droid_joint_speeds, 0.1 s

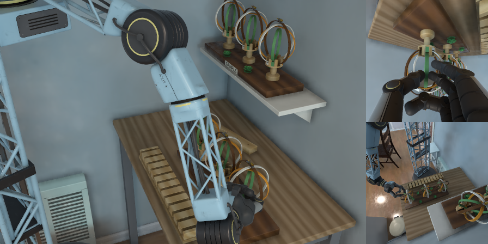R joints 74 99 -16 58 -97 -87 -69, 375 -604 169, 85 38 -36, -41 91 1, 5, tips 0 -16 176, 30 18 178, 0 12 178, -30 -25 119. Torso joints 946. Base. Camera -367 -1114 949, 60 61 -51, 71 -70 0

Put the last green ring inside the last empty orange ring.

[0.00, 0.02, 0.00, -0.04, 0.00, 0.00, 0.02, 1.00, 0.000, 0.000, 0.000, 0.000, 0.000, 0.000, 0.000, 0.000, 0.000, 0.000, 0.000, 0.000, 0.000, 0.000, 0.000, 0.00]
